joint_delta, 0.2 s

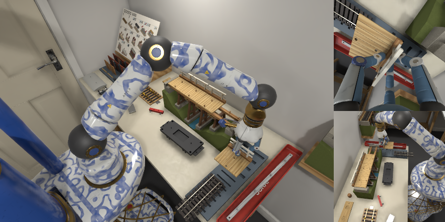R joints 14 50 -46 84 32 66 -56, 425 -357 133, -12 2 -99, 98 -15 -12, 12, tips 0 -18 147, 10 7 144, -9 7 145. Torso joints 573. Base. Camera -23 -452 778, 49 51 -71, 64 -76 -10

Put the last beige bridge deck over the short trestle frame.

R486468479462475567526488t500511495i501492498m499492498 B500500500
